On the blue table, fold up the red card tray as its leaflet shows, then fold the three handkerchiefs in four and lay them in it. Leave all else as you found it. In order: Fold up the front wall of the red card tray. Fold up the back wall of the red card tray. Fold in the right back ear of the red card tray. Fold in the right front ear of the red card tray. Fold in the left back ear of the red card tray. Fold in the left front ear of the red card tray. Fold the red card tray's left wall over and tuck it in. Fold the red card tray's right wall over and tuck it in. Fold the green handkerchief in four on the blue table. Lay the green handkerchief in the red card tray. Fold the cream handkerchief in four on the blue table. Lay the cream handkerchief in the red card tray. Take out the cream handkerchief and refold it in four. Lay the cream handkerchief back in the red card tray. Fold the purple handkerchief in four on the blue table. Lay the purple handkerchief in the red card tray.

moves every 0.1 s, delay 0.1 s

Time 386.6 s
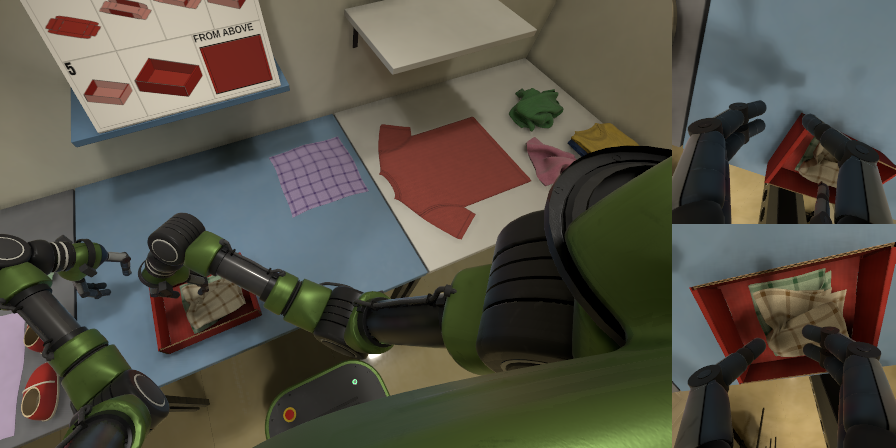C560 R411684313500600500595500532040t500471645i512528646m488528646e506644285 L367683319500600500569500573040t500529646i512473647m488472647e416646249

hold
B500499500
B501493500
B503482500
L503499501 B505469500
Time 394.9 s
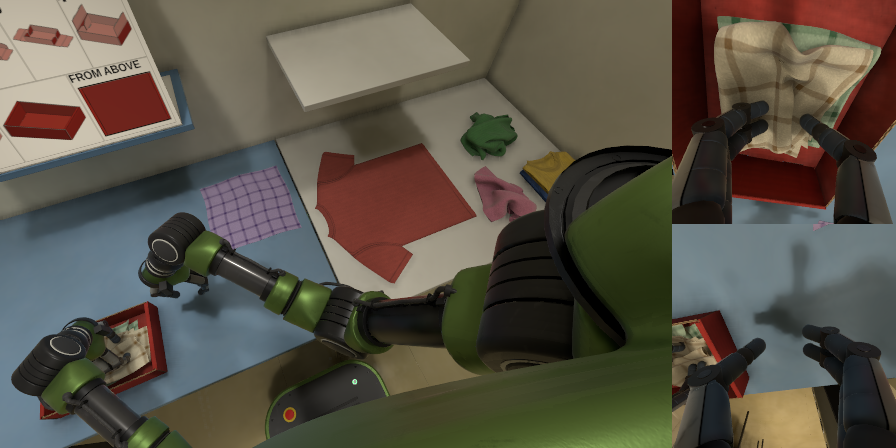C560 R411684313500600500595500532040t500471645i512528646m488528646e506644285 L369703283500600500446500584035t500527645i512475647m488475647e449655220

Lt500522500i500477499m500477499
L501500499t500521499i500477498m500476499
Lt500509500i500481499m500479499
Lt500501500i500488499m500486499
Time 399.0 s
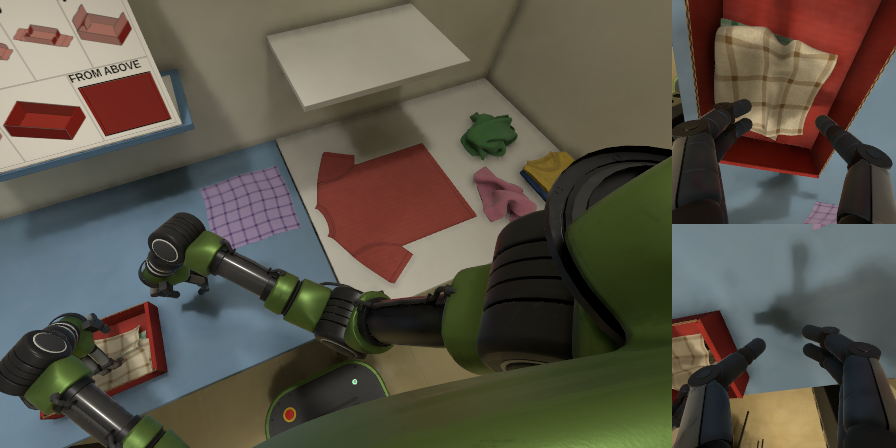C560 R412684313500600500595500532040t500471645i512528646m488528646e506644285 L370692283500600500448500585070t500544646i512457647m488457647e448655220

L506481512500508500500
L506484511500508500500
L505487509500507500500
L504490506500505500500
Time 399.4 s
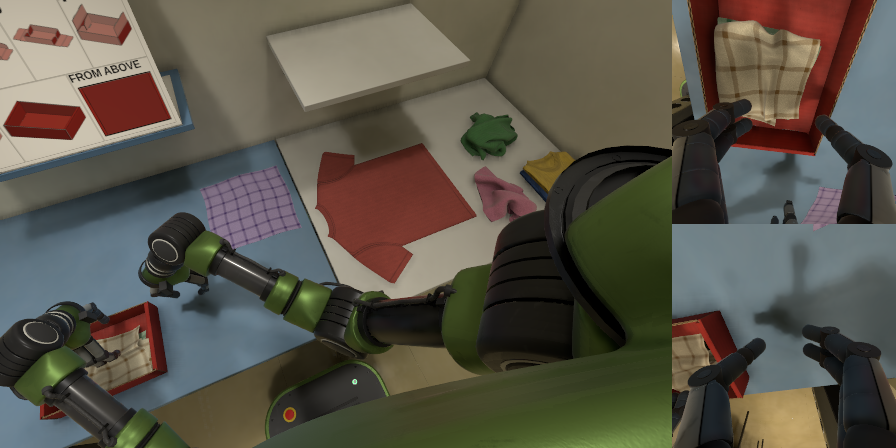C560 R412684313500600500595500532040t500471645i512528646m488528646e506644285 L371685287500600500456500590070t500544646i512457647m488457647e445655222

hold
L502497501
hold
hold
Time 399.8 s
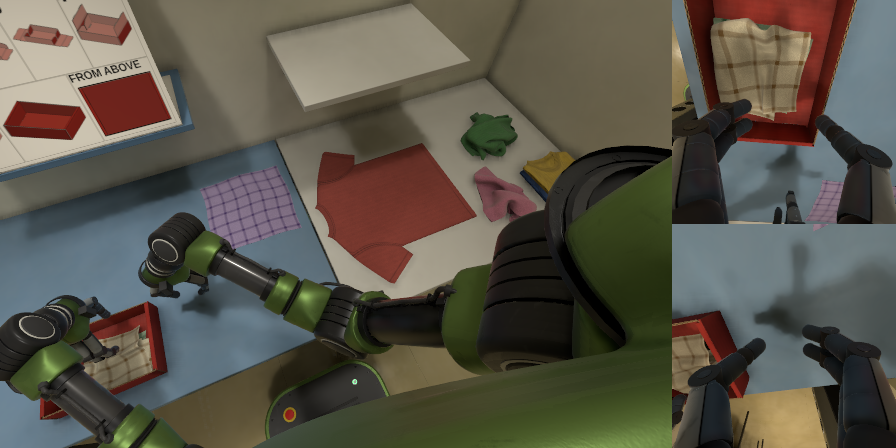C560 R412684313500600500595500532040t500471645i512528646m488528646e506644285 L372684289500600500459500591070t500544646i512457647m488457647e445655223

L501500498500502500500t500492500i500508500m500508500
L501501497500504500500t500488500i500512500m500512500
L501501495500506500500t500488500i500512500m500512500
L502502493500508501500t500488500i500512500m500512500
L502503490500511501500t500488500i500513500m500512500
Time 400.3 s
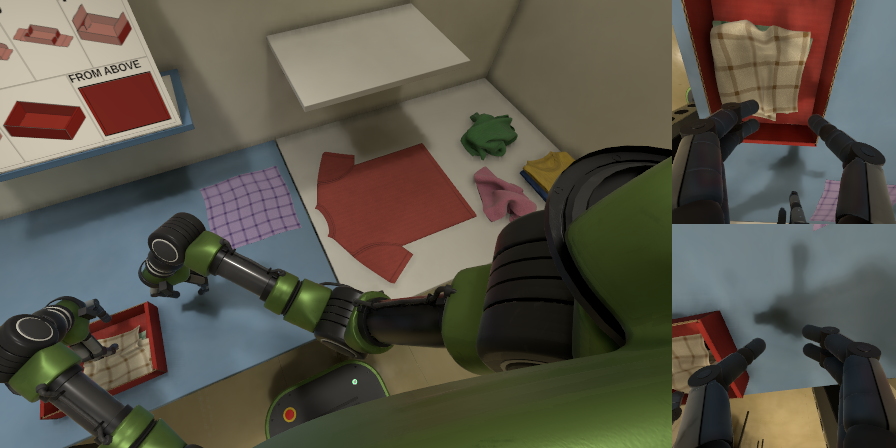C560 R412684313500600500595500532040t500471645i512528646m488528646e506644285 L372684288500600500462500593051t500534646i512466647m488467647e445655223

L501503489500513500500t500487500i500513500m500512500
L501503488500514500500t500487500i500513500m500512500
L501504488500514500500t500497499i500503499m500503499
L501504488500514500500t500489496i500510497m500509497
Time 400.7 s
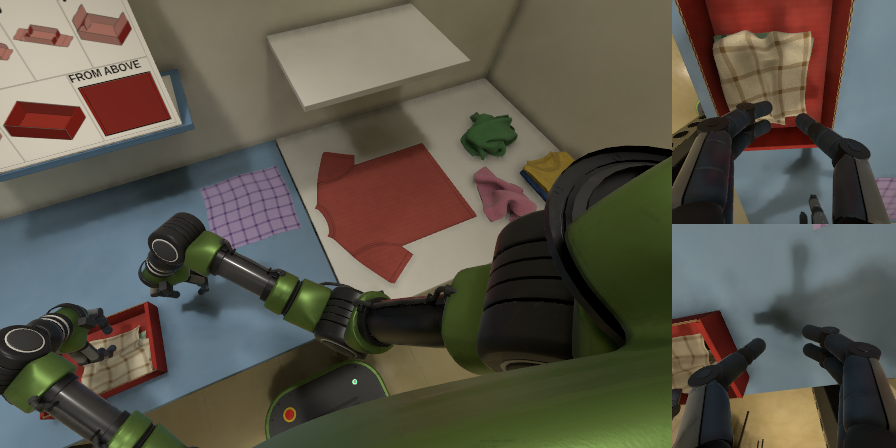C560 R412684313500600500595500532040t500471645i512528646m488528646e506644285 L372686284499600500478500598019t500518646i512482647m488482647e446655222

L501504489500515500500t500498500i500502500m500502500
L501505489500515500500t500490497i500508498m500507498
L501506490500514500500t500485493i500512495m500512496
L502507491500514500500t500501501i500500501m500499501
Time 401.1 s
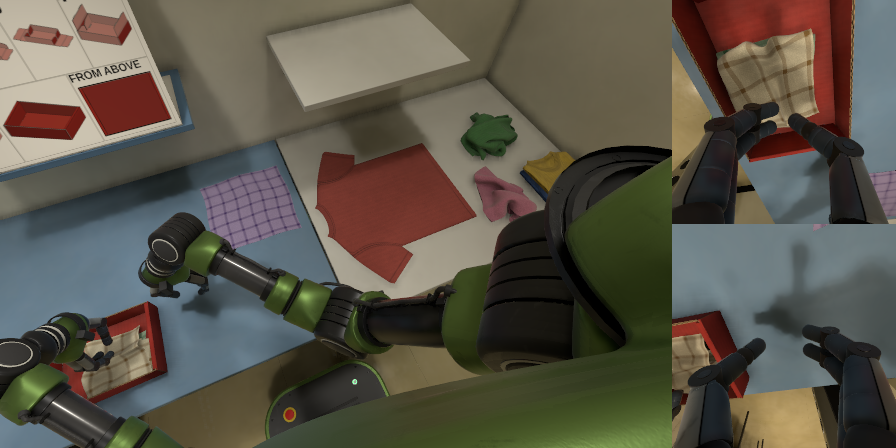C560 R412684313500600500595500532040t500471645i512528646m488528646e506644285 L372687280499600500496500600006t500510643i512488645m488487645e446655222

L501508491500514500500t500498500i500503500m500502500
L501509491500514500500t500510505i500494503m500495503
L501509491500514500500
L501508492500513500500
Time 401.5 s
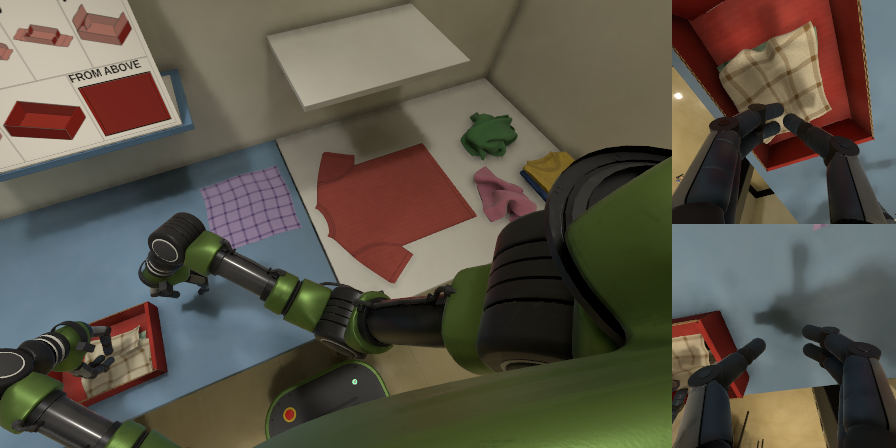C560 R412684313500600500595500532040t500471645i512528646m488528646e506644285 L372691277500600501513500599004t500510644i512490646m488489646e445655222

L501506493500512500500
L501505495500509500500
L501504496499507500500
hold
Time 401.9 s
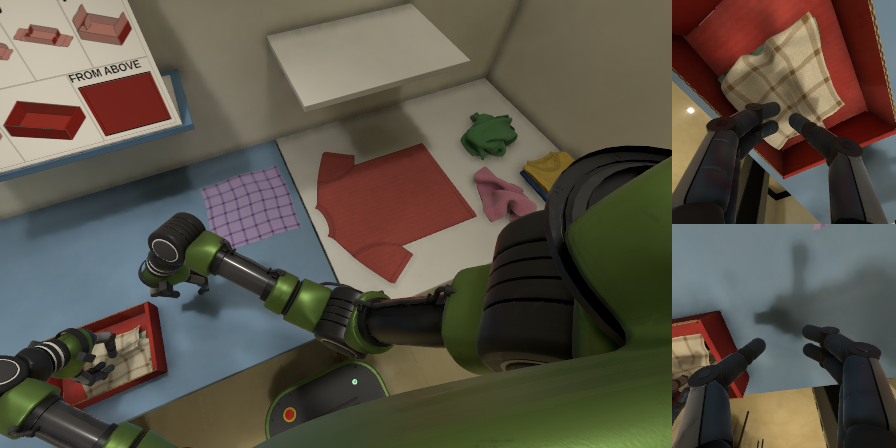C560 R412684313500600500595500532040t500471645i512528646m488528646e506644285 L372693275500600501525499597010t500514645i512487646m488487646e445655223

hold
hold
L502502499
L502505499
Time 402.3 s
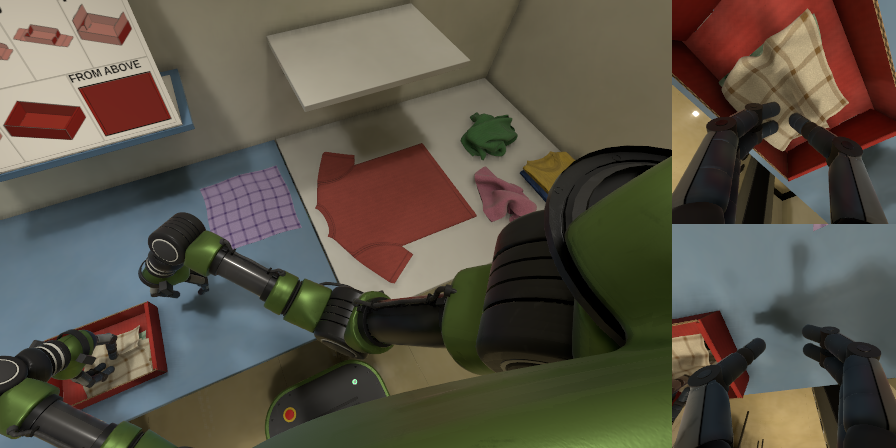C560 R412684313500600500595500532040t500471645i512528646m488528646e506644285 L372694275500600500529500596010t500514645i512487646m488487646e444655223

L501510498
L501514498500501500500
L501516498
L501517499
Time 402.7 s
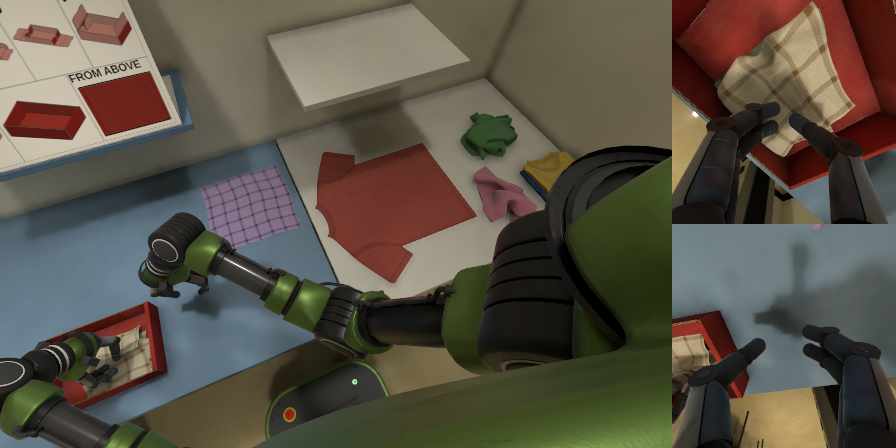C560 R412684313500600500595500532040t500471645i512528646m488528646e506644285 L372699274500600500529500596010t500514645i512487646m488487646e445655223

L501514499501501500500
L501510499
L501505499
L501502500500500501500
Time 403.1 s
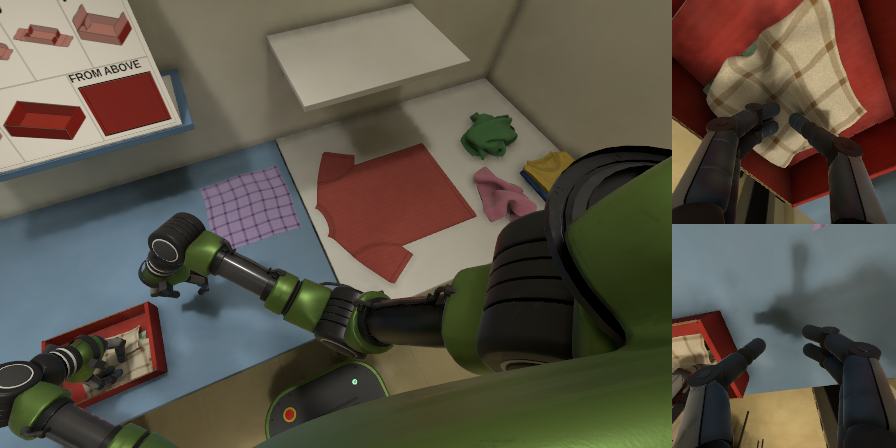C560 R412684313500600500595500532040t500471645i512528646m488528646e506644285 L372703274500600501530499595010t500514645i512487646m488487646e446655222

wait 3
L501499499
hold
hold
L501500500
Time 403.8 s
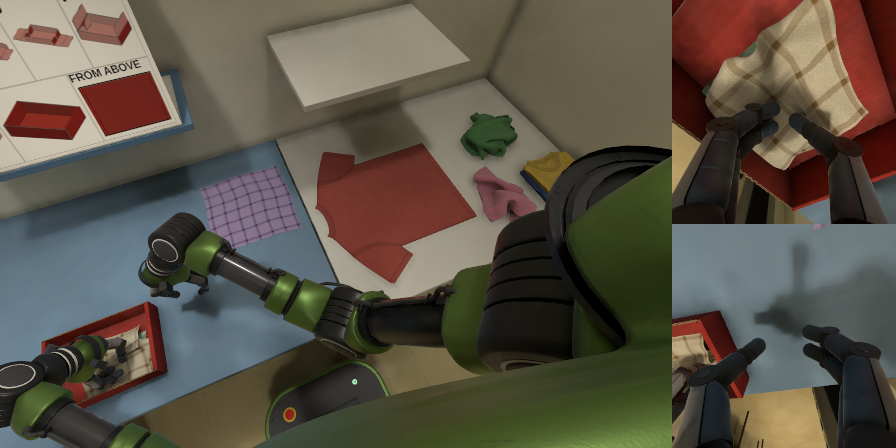C560 R412684313500600500595500532040t500471645i512528646m488528646e506644285 L372703274499600500530500595010t500514645i512487646m488487646e446655222

L501501500
hold
L501501499
Lm500499501
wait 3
L501500500
hold
L499500501
L498500501
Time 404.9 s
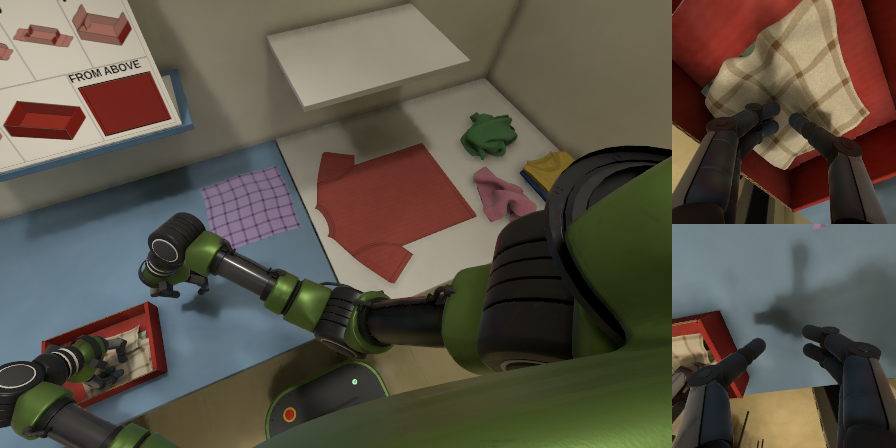C560 R411684313500600500595500532040t500471645i512528646m488528646e506644285 L372703274499600500530500595010t500514645i512487646m488487647e446655222

L496500502
L495500503
L493500503500500500500
L493500503
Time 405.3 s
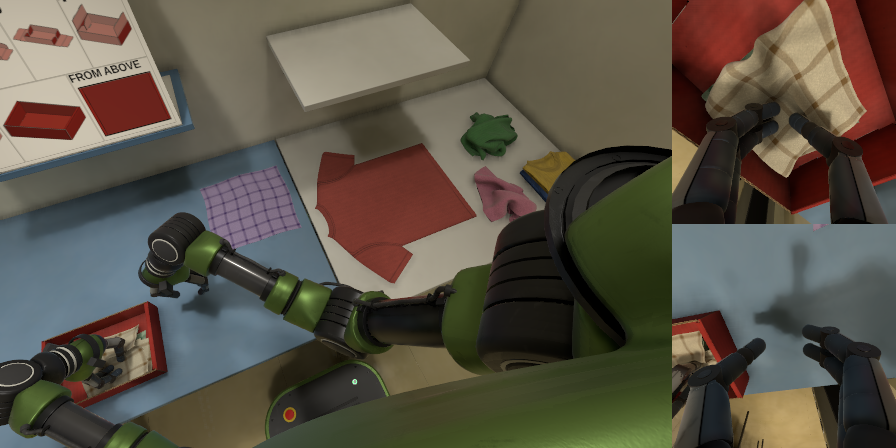C560 R411684313500600500595500532040t500471645i512528646m488528646e506644285 L370703275500600500530500595010t500514645i512487646m488487647e443655223

L493500503
L493500503500500500500
L494500503m500498500
L494500503i500499500
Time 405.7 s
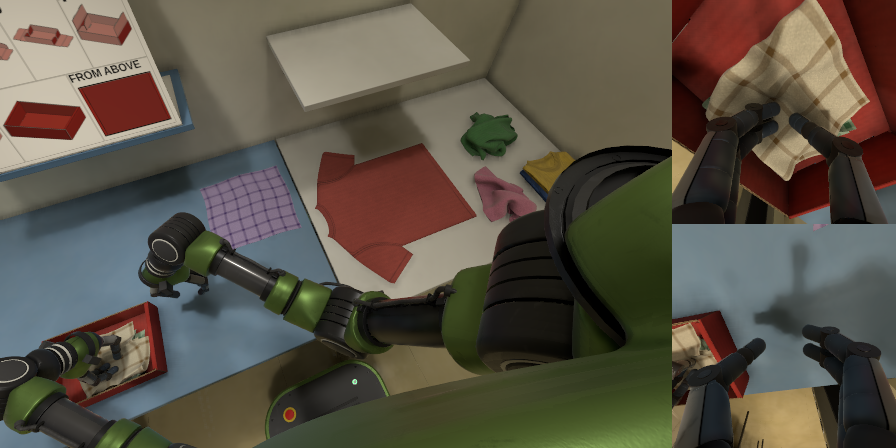C560 R411684313500600500595500532040t500471645i512528646m488528646e506644285 L367704276500600500530500595010t500514645i512487646m488487647e440655225

L495500503i500499501
L496500502500500500500m500499501
L498500501
L499500500
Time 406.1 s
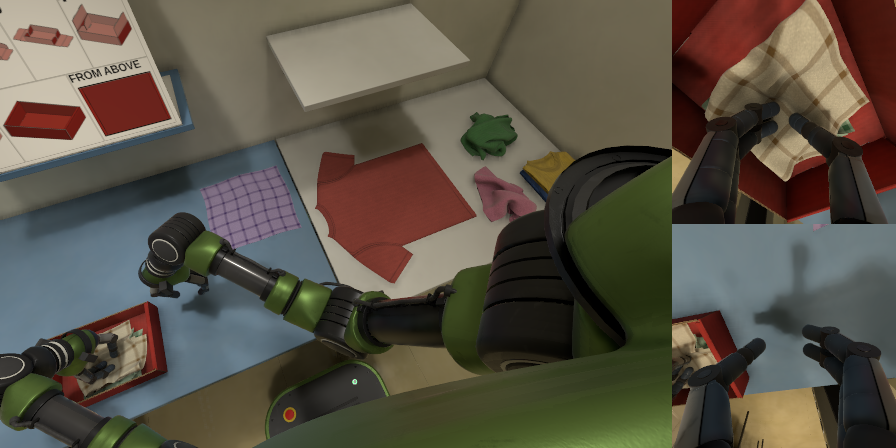C560 R412684313500600500595500532040t500471645i512528646m488528646e506644285 L365704277500600500530500595010t500514645i512487647m488486647e439655225

Li500499500
hold
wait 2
L501498500
L501496500
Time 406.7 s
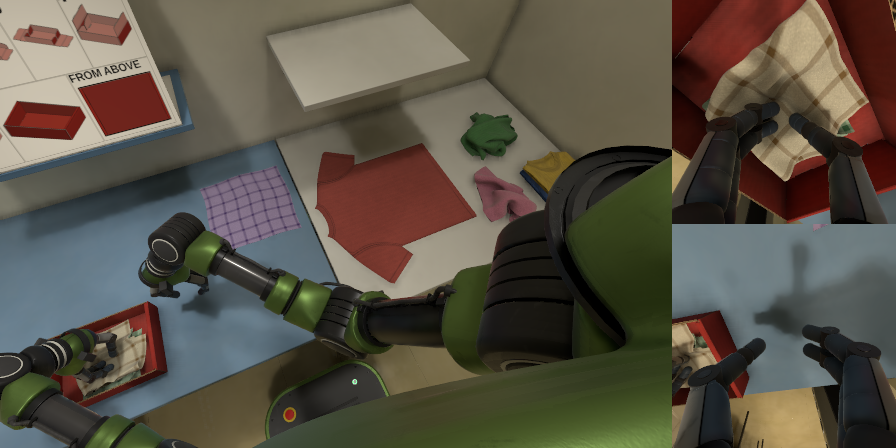C560 R412684313500600500595500532040t500471645i512528646m488528646e506644285 L365704277500600500530500595010t500514645i512487647m488487647e438655225

L501493499
L502490499i500501500
L502488499m500501499
L502487500
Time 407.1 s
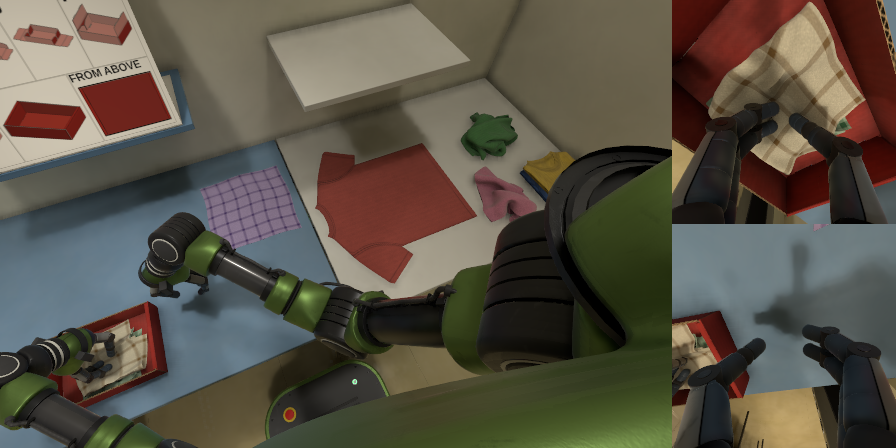C560 R412684313500600500595500532040t500471645i512528646m488528646e506644285 L365701277500600500530500595011t500514645i512487647m488486647e438655225

hold
hold
L501498500
hold
hold
